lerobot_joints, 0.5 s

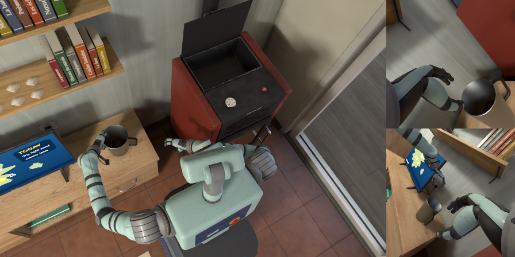R joints 20 35 -46 127 21 -60 52, 398 -30 365, 27 28 -92, 76 53 38, 50, tips 12 8 104, 20 70 105, 5 71 105. L joints 30 30 -9 71 87 -49 -33, 607 248 305, 27 -26 -93, -76 53 -37, 50, tips 13 -8 104, 20 -70 105, 5 -71 105. Torso joints 227. Camera -91 245 1810, 33 -27 -90, -48 -87 8
{"right_j1.pos": 19.8, "right_j2.pos": 34.7, "right_j3.pos": -46.4, "right_j4.pos": 126.7, "right_j5.pos": 20.7, "right_j6.pos": -59.9, "right_j7.pos": 52.2, "right_grip.pos": 62, "right_thumb_x.pos": 12.4, "right_thumb_y.pos": 8.1, "right_thumb_z.pos": 104.4, "right_index_x.pos": 19.8, "right_index_y.pos": 70.5, "right_index_z.pos": 105.4, "right_middle_x.pos": 5.3, "right_middle_y.pos": 70.7, "right_middle_z.pos": 105.0, "left_j1.pos": 30.3, "left_j2.pos": 30.5, "left_j3.pos": -9.2, "left_j4.pos": 70.7, "left_j5.pos": 86.7, "left_j6.pos": -49.3, "left_j7.pos": -33.4, "left_grip.pos": 62, "left_thumb_x.pos": 12.7, "left_thumb_y.pos": -8.3, "left_thumb_z.pos": 104.4, "left_index_x.pos": 19.8, "left_index_y.pos": -70.4, "left_index_z.pos": 105.4, "left_middle_x.pos": 5.3, "left_middle_y.pos": -70.6, "left_middle_z.pos": 104.9, "t1.pos": 227.4}

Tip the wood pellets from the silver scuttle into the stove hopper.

{"right_j1.pos": 18.7, "right_j2.pos": 32.9, "right_j3.pos": -43.4, "right_j4.pos": 131.4, "right_j5.pos": 20.9, "right_j6.pos": -63.8, "right_j7.pos": 49.5, "right_grip.pos": 62, "right_thumb_x.pos": 12.3, "right_thumb_y.pos": 8.3, "right_thumb_z.pos": 104.3, "right_index_x.pos": 19.7, "right_index_y.pos": 70.6, "right_index_z.pos": 105.4, "right_middle_x.pos": 5.2, "right_middle_y.pos": 70.8, "right_middle_z.pos": 104.9, "left_j1.pos": 29.9, "left_j2.pos": 34.4, "left_j3.pos": -9.9, "left_j4.pos": 78.9, "left_j5.pos": 85.0, "left_j6.pos": -48.9, "left_j7.pos": -26.7, "left_grip.pos": 62, "left_thumb_x.pos": 12.9, "left_thumb_y.pos": -8.3, "left_thumb_z.pos": 104.3, "left_index_x.pos": 19.7, "left_index_y.pos": -70.6, "left_index_z.pos": 105.4, "left_middle_x.pos": 5.2, "left_middle_y.pos": -70.7, "left_middle_z.pos": 104.9, "t1.pos": 175.4}
